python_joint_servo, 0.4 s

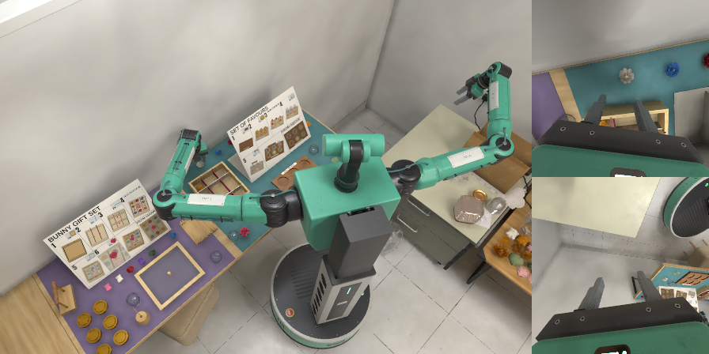R joints 87 89 -74 64 -69 95 106, 477 -750 281, 28 36 -89, -79 61 0, 62. L joints 77 73 -87 95 82 -77 31, 571 503 92, 9 1 -100, 13 -99 0, 52. Torso joints 651. Base. Camera -562 411 1630, 53 -11 -84, -25 -97 -2
right.servo_j([1.510, 1.552, -1.283, 1.112, -1.205, 1.658, 1.848])
right.gripper.move(0.062)
left.servo_j([1.341, 1.266, -1.517, 1.663, 1.439, -1.336, 0.543])
left.gripper.move(0.052)
torso.move(0.651)
base.move(0.000, 0.000, 0.000)

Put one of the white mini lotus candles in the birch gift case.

right.servo_j([1.510, 1.555, -1.283, 1.114, -1.204, 1.658, 1.848])
left.servo_j([1.311, 1.172, -1.542, 1.570, 1.362, -1.267, 0.790])
